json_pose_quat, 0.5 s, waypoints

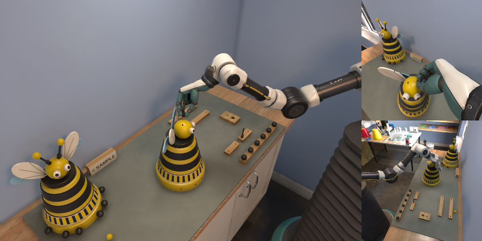R 707 -348 316, 34 39 -86, 72 -70 -4, 1, tips 16 40 124, 24 61 126, 6 50 125, -10 43 56, -22 42 51. Base. Camera 975 398 928, -25 -73 -63, -95 32 -1
{"arm": {"position": [0.707, -0.348, 0.316], "rotation": [0.120, -0.890, -0.371, -0.239], "gripper": 0.001, "thumb": [0.016, 0.040, 0.124], "index": [0.024, 0.061, 0.126], "middle": [0.006, 0.050, 0.125], "ring": [-0.010, 0.043, 0.056], "little": [-0.022, 0.042, 0.051]}, "base": [0.000, 0.000, 0.000]}

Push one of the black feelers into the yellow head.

{"arm": {"position": [0.707, -0.347, 0.314], "gripper": 0.000, "thumb": [0.017, 0.048, 0.121], "index": [0.022, 0.053, 0.123], "middle": [0.006, 0.050, 0.124], "ring": [-0.011, 0.044, 0.055], "little": [-0.021, 0.042, 0.051]}}
